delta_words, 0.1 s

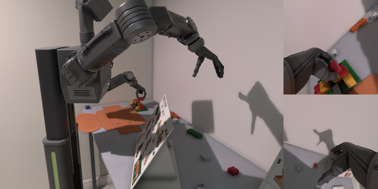R 261 161 859, 0 100 0, 100 0 -3, 81, tips 13 -10 103, 18 89 104, 3 90 105, -11 90 102, -24 88 86. L -8 474 1585, 0 100 0, -94 0 -35, 27, tips 12 -18 104, 20 -57 105, 5 -58 105, -8 -35 47, -18 -35 43. Base. Camera 570, 0 27 96, 100 0 0

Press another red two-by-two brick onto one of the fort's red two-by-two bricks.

R right 0 tipaway 0 L near 1 close 14t501485497i499509498m500507498r500500500l500501501 B500500500
